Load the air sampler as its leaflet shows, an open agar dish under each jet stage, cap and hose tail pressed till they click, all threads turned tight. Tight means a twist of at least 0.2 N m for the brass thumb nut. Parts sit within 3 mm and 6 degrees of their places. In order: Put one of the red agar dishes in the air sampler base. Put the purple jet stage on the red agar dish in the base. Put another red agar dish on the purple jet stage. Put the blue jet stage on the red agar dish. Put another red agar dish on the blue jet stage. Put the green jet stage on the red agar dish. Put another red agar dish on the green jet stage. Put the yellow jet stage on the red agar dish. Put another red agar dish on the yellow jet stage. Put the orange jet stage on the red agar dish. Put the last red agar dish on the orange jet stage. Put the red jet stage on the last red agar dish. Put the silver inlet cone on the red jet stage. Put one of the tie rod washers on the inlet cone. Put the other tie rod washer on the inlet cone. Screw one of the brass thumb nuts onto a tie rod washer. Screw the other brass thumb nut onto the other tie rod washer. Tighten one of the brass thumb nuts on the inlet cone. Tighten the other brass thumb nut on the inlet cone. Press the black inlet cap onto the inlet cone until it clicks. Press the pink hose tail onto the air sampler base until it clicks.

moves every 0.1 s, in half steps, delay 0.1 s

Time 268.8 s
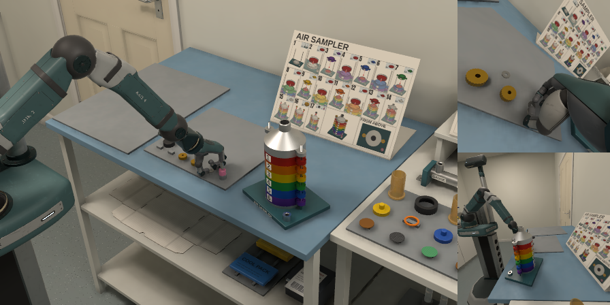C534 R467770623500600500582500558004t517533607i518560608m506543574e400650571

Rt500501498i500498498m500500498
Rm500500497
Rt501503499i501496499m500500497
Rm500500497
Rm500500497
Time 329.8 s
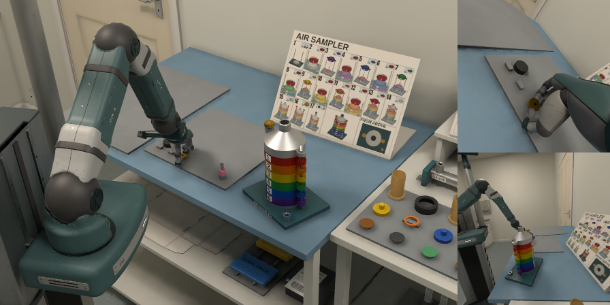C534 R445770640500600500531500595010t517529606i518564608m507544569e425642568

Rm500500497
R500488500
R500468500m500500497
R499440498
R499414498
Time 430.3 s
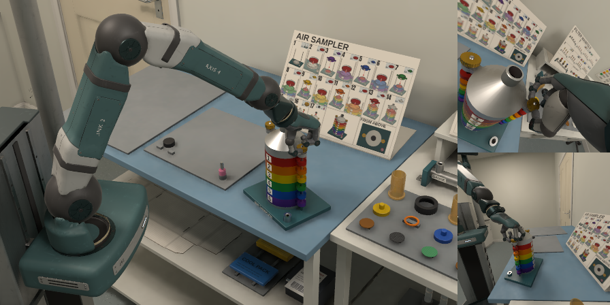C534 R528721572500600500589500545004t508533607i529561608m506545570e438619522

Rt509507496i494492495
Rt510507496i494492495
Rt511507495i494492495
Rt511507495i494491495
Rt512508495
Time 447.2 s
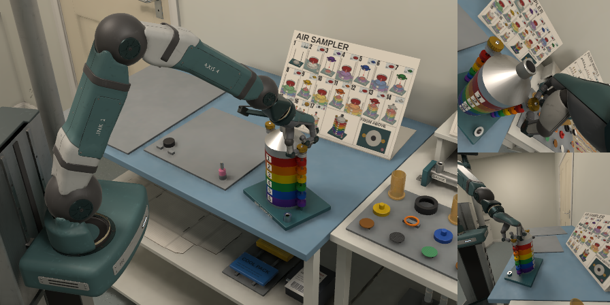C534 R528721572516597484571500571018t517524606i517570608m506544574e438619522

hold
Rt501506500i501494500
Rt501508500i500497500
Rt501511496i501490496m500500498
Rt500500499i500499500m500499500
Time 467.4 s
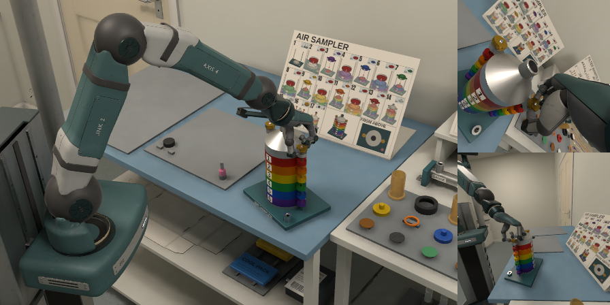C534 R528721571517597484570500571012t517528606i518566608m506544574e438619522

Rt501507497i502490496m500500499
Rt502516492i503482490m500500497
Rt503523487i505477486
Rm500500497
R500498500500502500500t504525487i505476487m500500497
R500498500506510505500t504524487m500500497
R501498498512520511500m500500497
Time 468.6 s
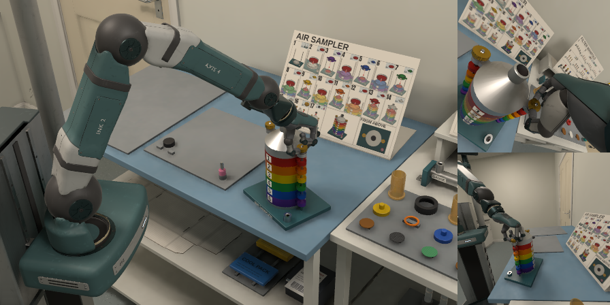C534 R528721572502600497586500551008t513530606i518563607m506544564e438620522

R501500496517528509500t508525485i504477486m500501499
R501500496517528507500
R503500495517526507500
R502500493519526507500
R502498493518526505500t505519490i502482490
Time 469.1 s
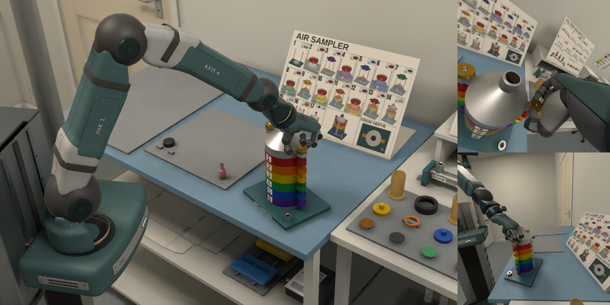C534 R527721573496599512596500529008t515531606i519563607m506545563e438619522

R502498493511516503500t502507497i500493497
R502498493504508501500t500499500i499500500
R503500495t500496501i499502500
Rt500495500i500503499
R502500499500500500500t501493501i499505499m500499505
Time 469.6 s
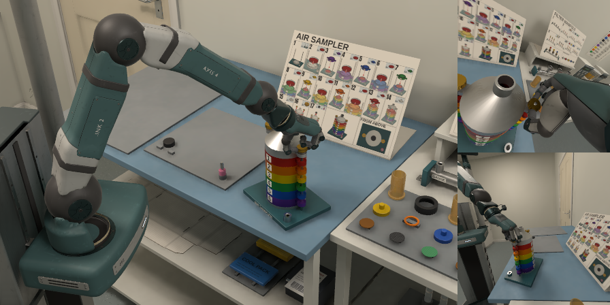C534 R528721572496598518598500522013t514527607i519566608m506545563e438619521

Rt502494500i498506499m500498507
Rt502498499i498503500m500498507
Rm500500506
Rm500501504
Ri500499500m500501503
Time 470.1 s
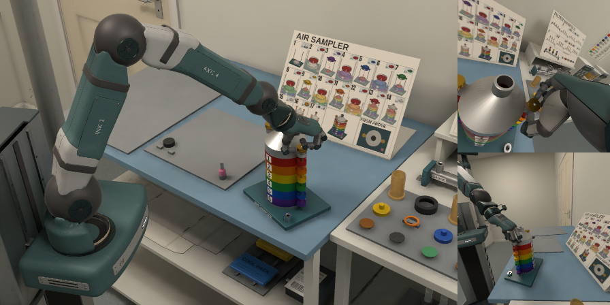C534 R528721572496598518598500522019t516523606i517571607m506543573e438619521

hold
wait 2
R499500498491488499500
R498498501482474495500
R498498501477468492500
R501498502479468492500
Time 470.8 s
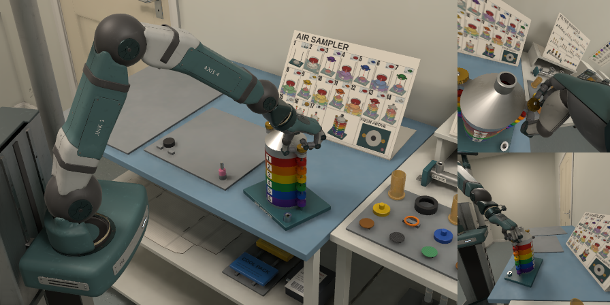C534 R527721572497600509594500533019t516523606i517570607m506544574e438619522

R500500500481470491500
R500500500480468489500
R500500500479468487500
R499500502481468487500
R499500502483470486500
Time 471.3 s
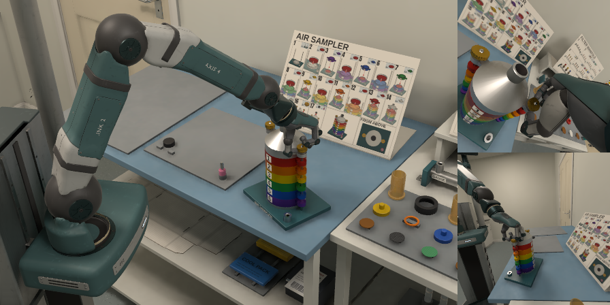C534 R528721571507599491581500559019t516523606i517570607m506544574e438619522

R498500501483470486500
R500500500489480491500
hold
hold
Rt501505500i500495500
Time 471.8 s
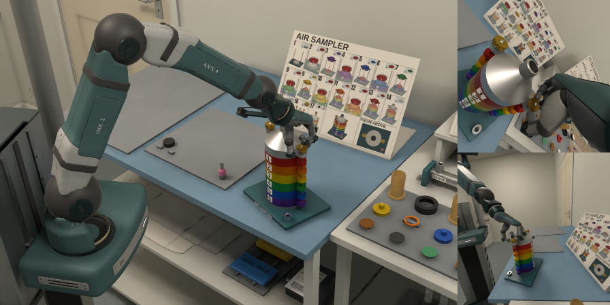C534 R528721572517597483570501572019t516523606i517570607m506544574e438619522

Rt501508500i500497500
Rt501510497i501491496m500500498
Rt501507500i501495500m500500501
Rt500499500i500497500m500500501
Rt501509496i502488495m500500499
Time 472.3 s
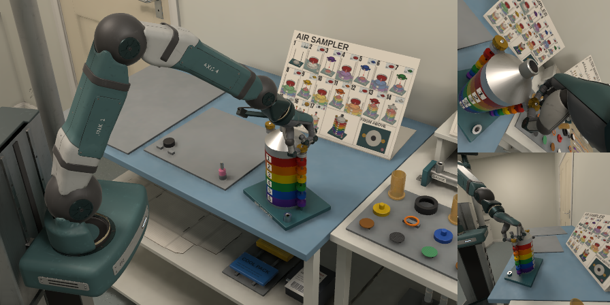C534 R528721571516597483570501572010t517530606i518565607m506543574e438619522

Rt502519489i504480487m500500497
Rt503523487i505478485
Rt503525487i505476486m500500497
Rm500500497
R500498500502502499500m500500497
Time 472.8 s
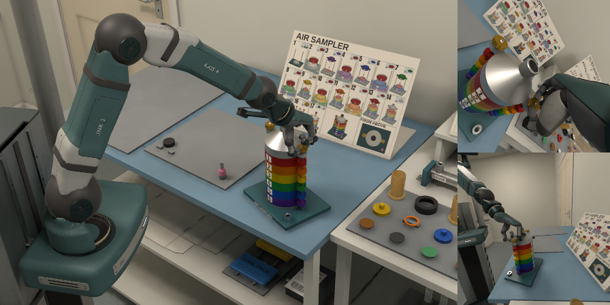C534 R528721572516597483570501571008t517531605i518563606m507544570e438619522

R499498498506510505500m500500497
R499500498512520511500
R499500498514526512500t504524486m500500497
R501500498516526512500
R501500498516526512500t505524485m500500497
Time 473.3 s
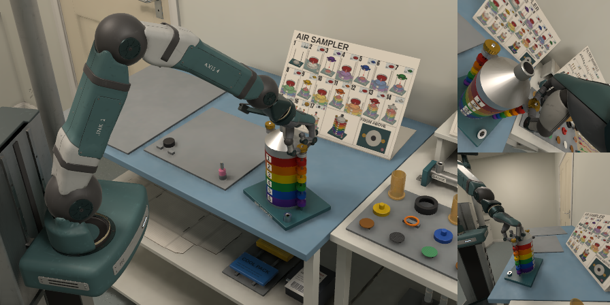C534 R528721572508599490579500561008t515531606i518563607m507544566e438619522

R501500498516528512500
R501500496516528510500
R501500496517526507500t508525485m500501499
R501500496517526507500
R501500496517528507500
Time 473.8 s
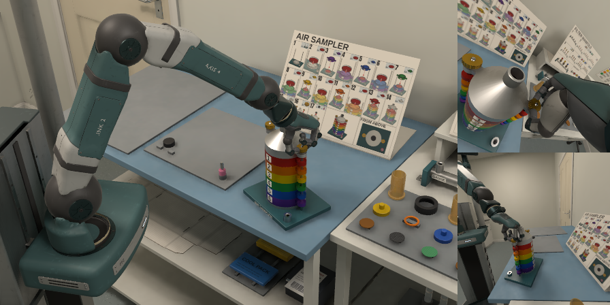C534 R527721573499600504591500541008t513531606i518563607m507544563e438619522

R501500496519528507500
R501500496516526505500t507519491i504481490
R503500495511516503500t502507497i501493497
Rt500499500i501500500
Rt500496501i500502500
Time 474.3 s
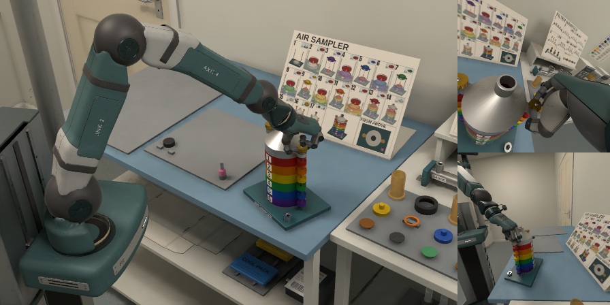C534 R527721573496598518597500523009t512531606i518564608m507545563e438619521

Rt500495500i500504499
R501500496t502493501i499505499m500499505
Rt504495499i499505499m500500506
Rt504498499i499502500m500500506
Rt503500500m500500506
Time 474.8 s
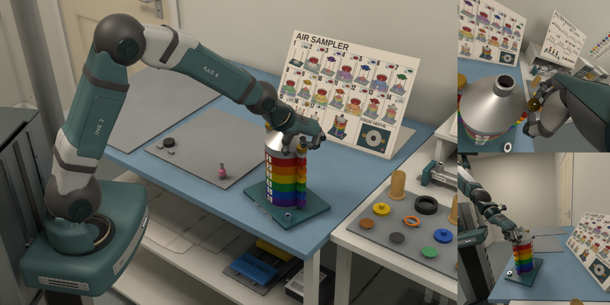C534 R527721572496598518597500522019t515523606i517570607m507544568e438619521

Rt501501500m500499505
R500500500
Rm500500502
hold
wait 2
R500500500491488499500
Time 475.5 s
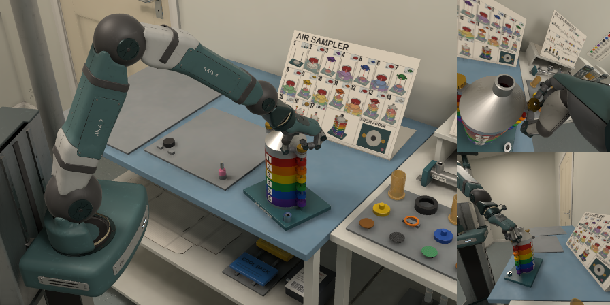C534 R527721572496598518597500522018t517524606i517570607m507544574e438619521

R501500502482476495500
R501500502479470492500
R501498502479468492500
R500498500479468492500
R500500500480468489500
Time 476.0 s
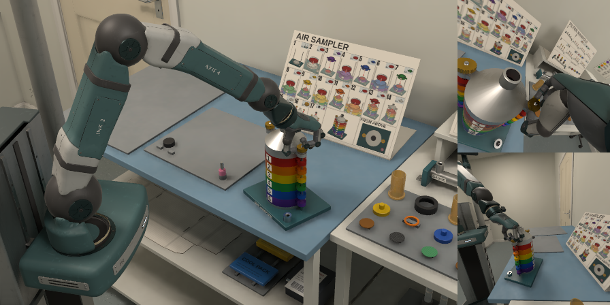C534 R528721572499600501590500544018t517524606i517570607m507544574e439619522

R501500502481468487500
R499500502481468487500
R498500501483470486500
R500500500483472486500
R500500500489482491500
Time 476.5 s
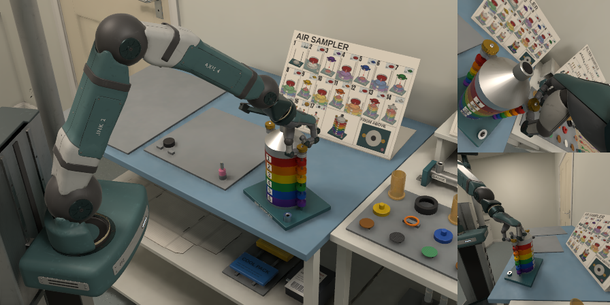C534 R528721572513598486574500567018t517524606i517570607m507544574e438619522

hold
hold
Rt501505500i501495500
Rt501508500i501496500
Rt501510497i502491497m500500498
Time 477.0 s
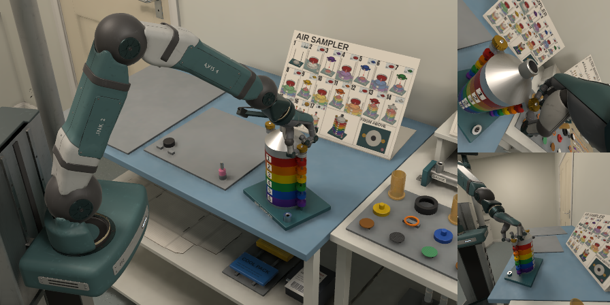C534 R528721572516597483570501571015t517526606i517568607m507544574e438619522

Rt500502500i500496500m499500500
Rt500503498i500494498
Rt501513494i502486493m500500498
Rt503523488i505478487m501500497
Rt503523488i505478487
Rt503525487i505477487m500500497
Rm500500497
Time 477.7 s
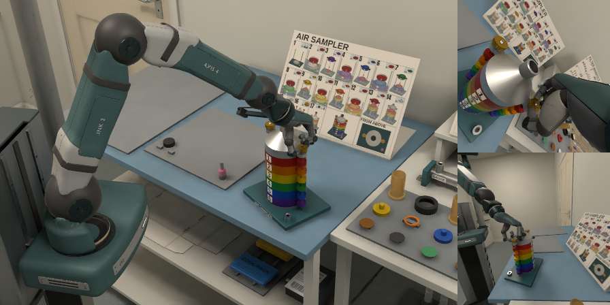C534 R528721572516597483570501571008t518530605i518563606m507543571e438619523

R499498498502502499500m500500497
R501498498506510505500i505477486m500500497
R501498498512520511500
R501498498514526512500t503524486m500500497
R501500498516528512500
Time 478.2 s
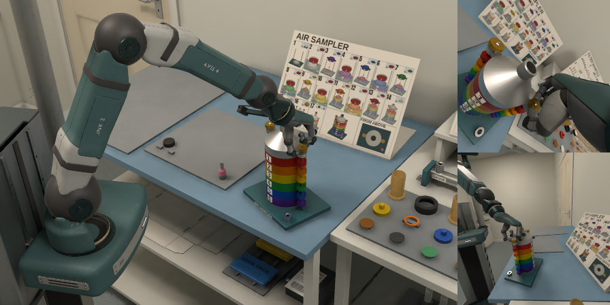C534 R528721572511599487576500565008t517531606i518563607m507544566e438619522

R501500498516528512500
R503498497516528512500m500501498
R503498495517528509500
R503498495517528509500
R503498495519528509500
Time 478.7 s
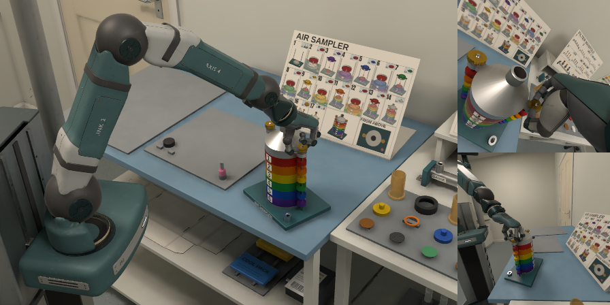C534 R528721572500600500589500545008t515530606i518563607m507544563e438619522

R501500496519528507500
R501500496519528507500
R501498496518526505500t505519490i503482490
R501498496511516503500t503507497i501493497
Rt501499500i499500500
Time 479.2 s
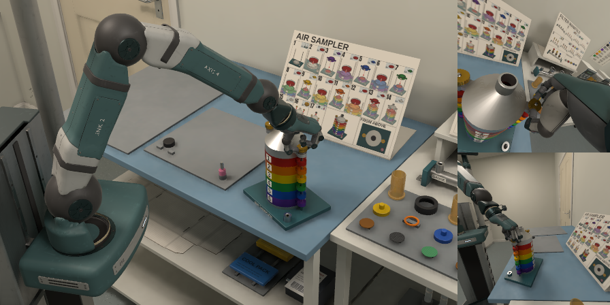C534 R527721573496599517597500524008t514531606i519563607m507545563e438619521

Rt501496500i499502500
R501500498500502500500t500494501i499504499
Rt502494500i499505500m500499505
Rt503496500i499505500m500500506
Ri499502500m500501507
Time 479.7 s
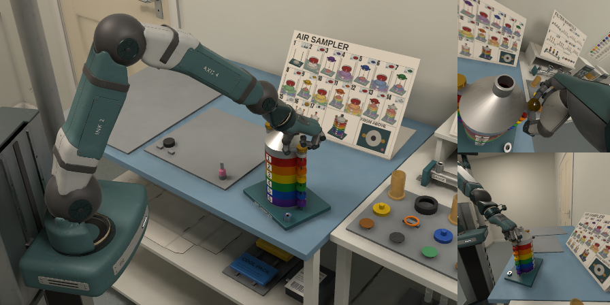C534 R528721572496598518597500522017t515524607i518569607m507544565e438619521

Rt501500500m500500506
Rm500499505
Rt500501500
hold
hold
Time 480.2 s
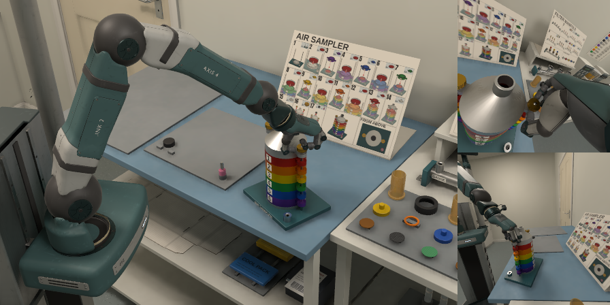C534 R528721572496598518597500522018t516524607i517570607m507543574e438619521

hold
R500500500491488499500m500500501
R500500500484476495500
R502500501479470492500
R502498501479468492500
R500498500480468489500
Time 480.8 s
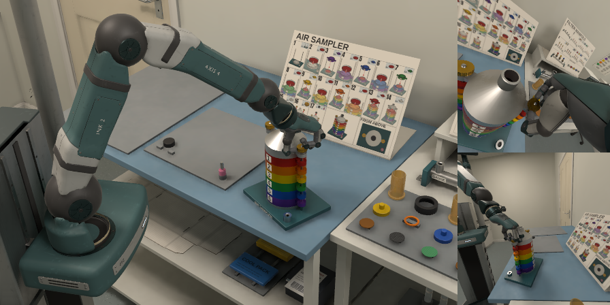C534 R528721572498600503591500541018t517524607i517570607m507543574e439619522

R498500501480468489500
R498500501482468489500
R501500502481468487500
R501500502483468484500
R498500501483472486500
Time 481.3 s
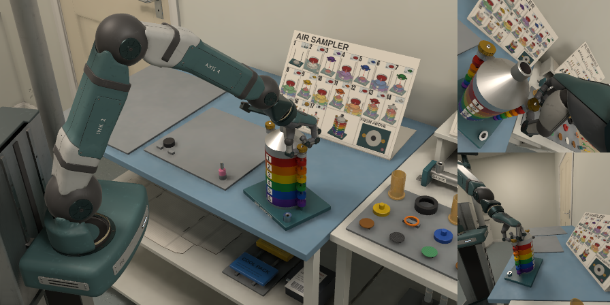C534 R528721572512598487576500565018t517524607i517570607m507543574e438619522

R498500501489482491500
hold
hold
Rt501506500i501495501
Rt501508500i501496500
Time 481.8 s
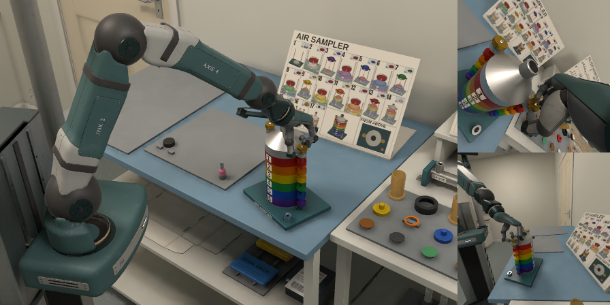C534 R528721572517597484570500571016t517525607i517569607m507543574e438619522

Rt501511496i502490496m500500498
Rt500497500i500495500m499500500
Rt501503498i501493498m500500499
R500498500t502515493i503485492m500500497
Rt503526486i505478485
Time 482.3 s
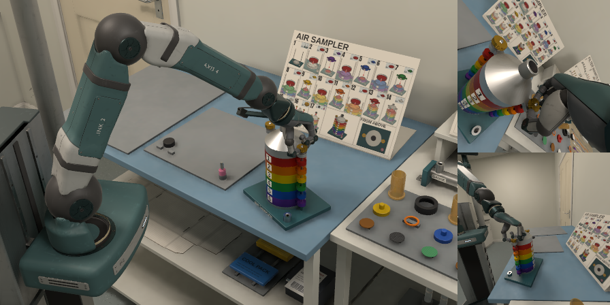C534 R529721572517597484570500571010t517529606i518564607m506543573e438619522

Rt503526486i504477485m500500497
Rt504527485i505475485m500500497
Ri505476485m500500497
Rm500500497
Rm500500497
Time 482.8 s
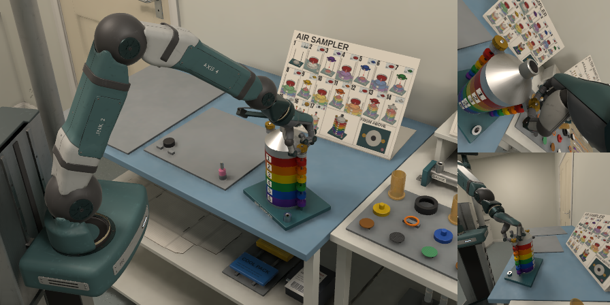C534 R528721572517597484570500571008t516530606i518563607m506543568e438619522

hold
Rt505526483m500500497
R502498499501502502500
R502498499506510506500
R501498498511520509500m500501499
R501498498516526512500
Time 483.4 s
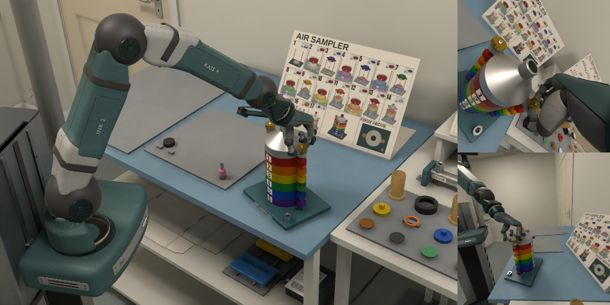C534 R528721572513598485573500568008t516530606i518563607m506543564e438619522

R501498498516528512500
R501498498516528512500
R503498497516528510500
R503498497516528510500
R503498497517528509500
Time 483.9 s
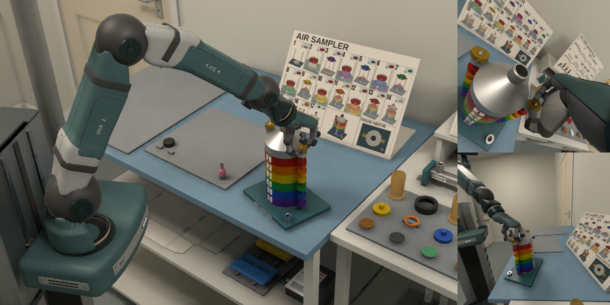C534 R528721572501600498587500549008t513531606i518563607m506544563e439620522

R503498495517528507500
R504498493517526507500
R504498493519526507500
R504498493520528504500
R504498493520528504500
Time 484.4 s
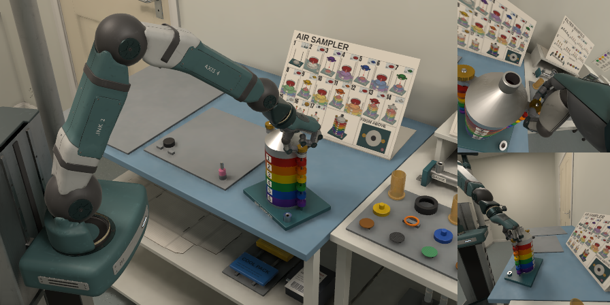C534 R527721573496599513596500528007t516531606i518563607m506544563e438619522

R503498491518526505500t505520490i504481490m500501499
R503498491513518502500t502507497i501493497m500500499
Rt500499500i501500500m500499500
Rt499497500i500502499m500499501
Rt499495500i500503499
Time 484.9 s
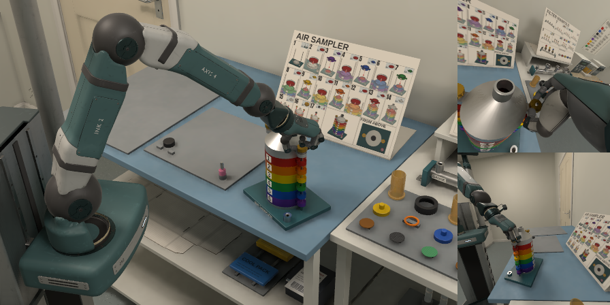C534 R527721573497597525599500514010t516530607i518565608m506544563e437619521

Rt499494499i499505499m500500505
Rt500495499i499505500m500500506
R499500502t501497499i499503500m500500506
Rt501500500m500500506
Rm500500505
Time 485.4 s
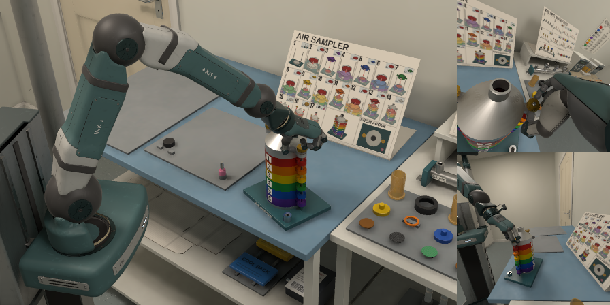C534 R528721573497597525599500513020t516523606i517570607m506544570e437619521

hold
Ri500500501
hold
R499500498498498501500
R499500498489488499500
R500500500482478497500
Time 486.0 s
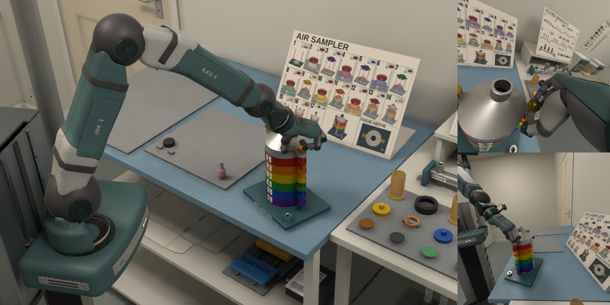C534 R527721573496597524599500515019t516523606i517570608m506544574e438619521

R501500502478472496500
R501498502477470494500
R500498500479470492500
R498500501481470491500
R498500501481470491500
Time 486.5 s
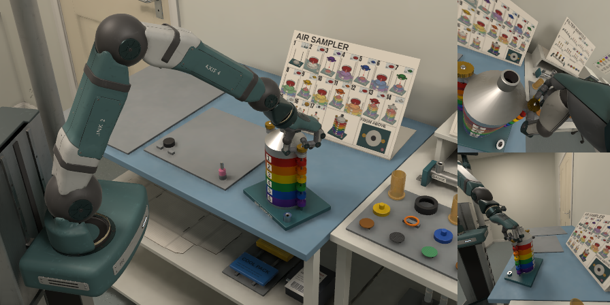C534 R528721572498600504592500540019t516523606i517570608m506544574e438619522

R501500502480468489500
R501500502482468489500
R500500500483470486500
R498500501483470486500
R498500501483472486500
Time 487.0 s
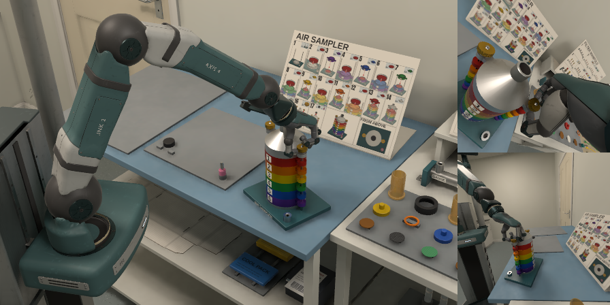C534 R528721572510599488577500564019t516523606i517570608m506544574e438619522

R500500500489482491500
R500498500
R500498500500500500500
Rt501506500i501494500
Rt501508500i501496499
